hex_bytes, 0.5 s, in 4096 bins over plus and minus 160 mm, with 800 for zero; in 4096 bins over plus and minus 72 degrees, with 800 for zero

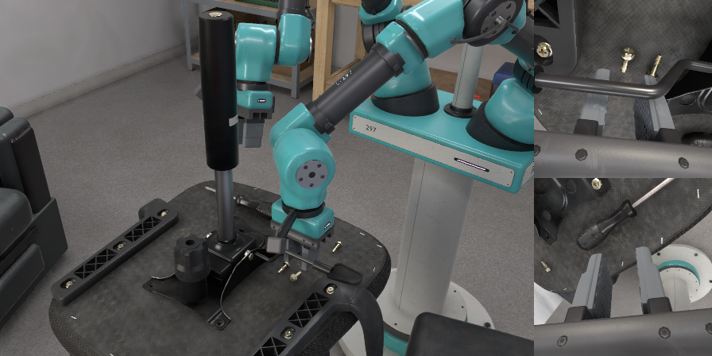R -39 520 981, -7 95 -30, -45 23 86, 26. L 59 615 732, 1 100 0, -79 1 61, 27. Camera 1450, 0 53 85, 100 0 0

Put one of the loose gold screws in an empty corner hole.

801800800800800800B907AE8049757F87F4800DB2
